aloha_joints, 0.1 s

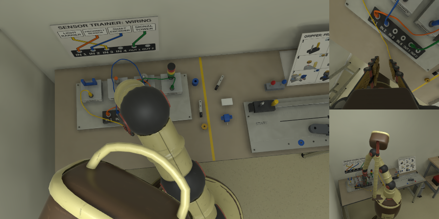R joints -49 38 -1 124 11 25 -24, 306 355 165, -14 -4 -99, 88 -46 -11, 32. Torso joints 383. Camera 78 146 1485, 25 8 -96, 30 -95 0
[-0.861, 0.668, -0.009, 2.167, 0.190, 0.439, -0.412, 0.24, 0.383]

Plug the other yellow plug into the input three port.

[-0.867, 0.735, -0.013, 2.100, 0.014, 0.567, -0.347, 0.24, 0.383]
